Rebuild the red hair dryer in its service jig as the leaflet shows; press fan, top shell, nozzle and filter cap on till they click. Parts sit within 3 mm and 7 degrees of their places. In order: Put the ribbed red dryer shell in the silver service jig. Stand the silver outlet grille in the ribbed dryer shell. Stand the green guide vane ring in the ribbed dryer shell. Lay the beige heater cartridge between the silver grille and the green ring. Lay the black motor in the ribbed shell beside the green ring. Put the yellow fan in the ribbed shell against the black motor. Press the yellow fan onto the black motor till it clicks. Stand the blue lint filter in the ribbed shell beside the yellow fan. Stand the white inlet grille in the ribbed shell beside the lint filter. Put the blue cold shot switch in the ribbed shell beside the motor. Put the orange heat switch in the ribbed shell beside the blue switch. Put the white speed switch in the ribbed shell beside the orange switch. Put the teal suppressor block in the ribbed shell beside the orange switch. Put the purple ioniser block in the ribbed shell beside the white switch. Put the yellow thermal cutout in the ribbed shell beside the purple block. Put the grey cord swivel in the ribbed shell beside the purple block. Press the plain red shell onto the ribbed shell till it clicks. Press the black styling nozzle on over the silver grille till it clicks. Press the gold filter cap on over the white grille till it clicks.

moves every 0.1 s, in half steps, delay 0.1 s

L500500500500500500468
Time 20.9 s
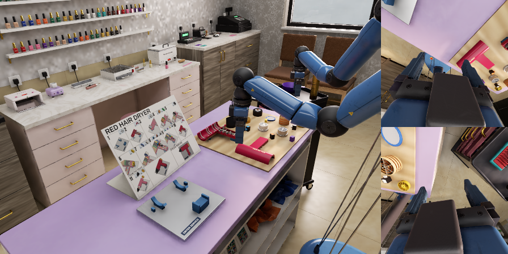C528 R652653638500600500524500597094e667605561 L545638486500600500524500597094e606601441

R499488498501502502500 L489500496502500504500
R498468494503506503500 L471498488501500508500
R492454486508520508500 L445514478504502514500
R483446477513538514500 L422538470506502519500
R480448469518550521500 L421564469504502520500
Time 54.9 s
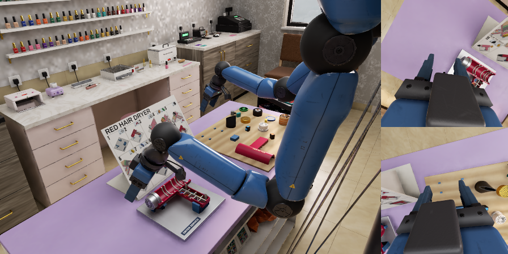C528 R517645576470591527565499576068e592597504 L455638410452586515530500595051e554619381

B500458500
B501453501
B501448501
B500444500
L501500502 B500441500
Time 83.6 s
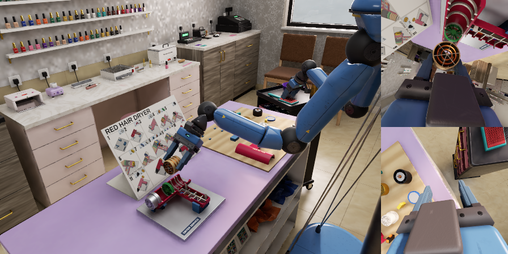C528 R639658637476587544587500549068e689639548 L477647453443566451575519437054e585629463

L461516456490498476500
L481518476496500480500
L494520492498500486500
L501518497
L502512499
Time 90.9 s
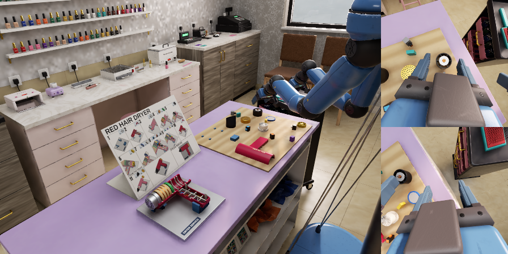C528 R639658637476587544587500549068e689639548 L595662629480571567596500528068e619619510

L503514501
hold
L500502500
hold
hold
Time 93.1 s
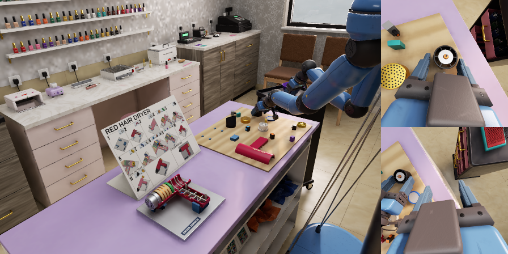C528 R639658637476587544587500549068e689639548 L595680630480571568596500528068e618616514

L500498500500500500460
hold
L500500500500500500460
L500500500500500500490
L500500500500500500490
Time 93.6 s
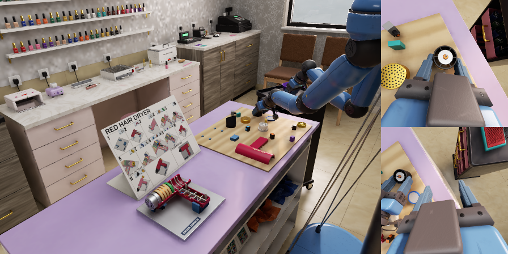C528 R639658637476587544587500549068e689639548 L595679630480571568596500528054e618616514

L500500500500500500490
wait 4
L499480498
L497458493498502501500
L478446468492504506500
L458446438484506509500
L440456412477508512500
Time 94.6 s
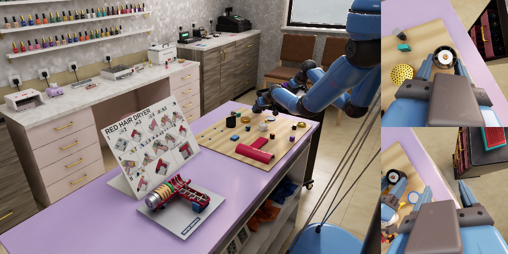C528 R639658637476587544587500549068e689639548 L593672627480573566596503527054e618619510

L430468399472510516500
L425478393470510517500
L423484392469510518500
L422486390469510518500
L421488388469508518500
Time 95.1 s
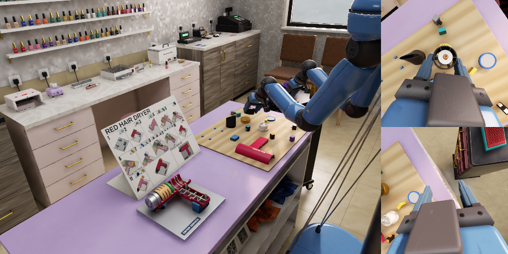C528 R639658637476587544587500549068e689639548 L575664600474584548597522514054e614628496

L423492387469508518500
L421492388469510518500
L421492388469510518500
L421494388469510518500
L421496388469510518500
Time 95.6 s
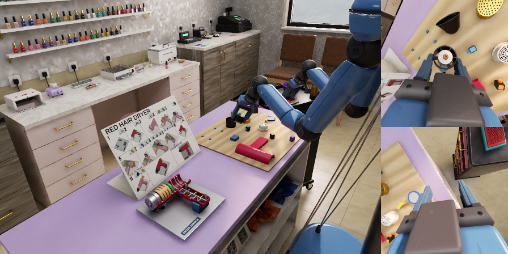C528 R639658637476587544587500549068e689639548 L554661570464589526592539496054e610632486

L421498388467510519500
L420498386467510519500
L420498386469510518500
L421500388469510518500
L422502390469510518500
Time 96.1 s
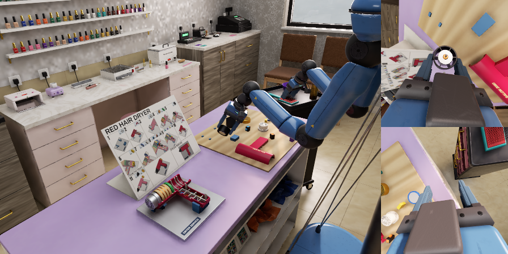C528 R639658637476587544587500549068e689639548 L533660539451587505584549474054e608635477

L426506395470508517500
L432508403472508516500
L448510424478508514500
L464512446484504509500
L478510470490502507500
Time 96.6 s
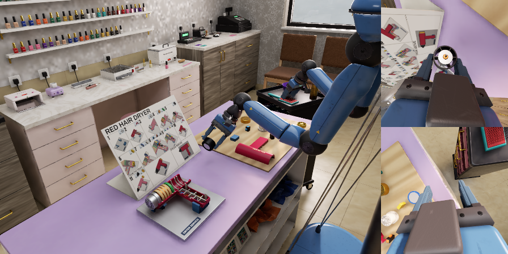C528 R639658637476587544587500549068e689639548 L515662513439578489573551455054e609637469

L490508487
hold
L499502498
hold
hold
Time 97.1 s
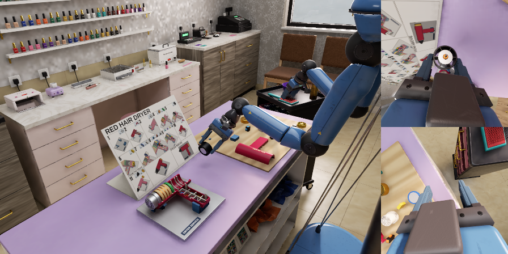C528 R639658637476587544587500549068e689639548 L512664509437576486572551452054e609637468

R500498500 L500498500
R500488500e500490500 L500488500e500490500
R500472500e500472500 L500472500e500472500
R500460500e500460500 L502458499e500460500
R502460499e500458500 L502456499e500458500
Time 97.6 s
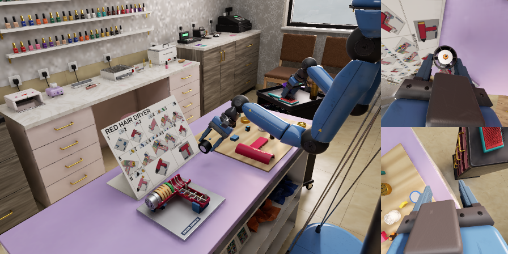C528 R639654637476587544587500549068e689636548 L512660509437576486572551452054e609634468

R502466499e502464499 L502466499e502464499
R500482500e500480500 L500482500e500480500
hold
R500500500
hold
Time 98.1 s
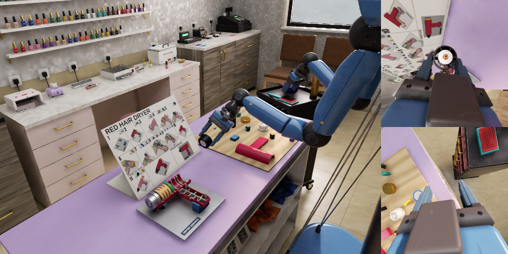C528 R639649637476587544587500549068e689629548 L512654509437576486572551452054e609627468

hold
L494482487497500499500
L484466472492500497500
L466464447484500494500
L451468421476500491500
